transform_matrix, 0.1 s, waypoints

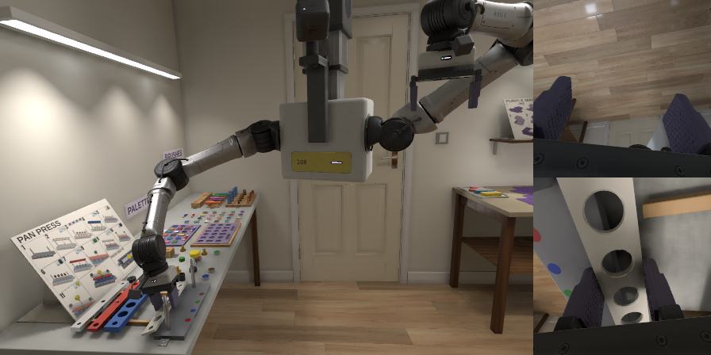R 502 -353 814, -6 18 -98, 35 -92 -19, 42. L 342 336 1347, 0 0 -100, 0 -100 0, 94. Base. Camera 1069 288 1333, -88 -44 -19, -44 90 -5
right matrix: 0.934 0.351 -0.060 0.502 0.356 -0.918 0.176 -0.353 0.007 -0.186 -0.983 0.814; gripper: 0.042
left matrix: 1.000 0.001 0.000 0.342 0.001 -1.000 0.000 0.336 0.000 0.000 -1.000 1.347; gripper: 0.094
base: 0.000 0.000 0.000

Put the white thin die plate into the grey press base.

right matrix: 0.934 0.356 -0.011 0.517 0.357 -0.934 0.033 -0.352 0.001 -0.035 -0.999 0.823; gripper: 0.038
left matrix: 1.000 0.001 0.000 0.342 0.001 -1.000 0.000 0.336 0.000 0.000 -1.000 1.348
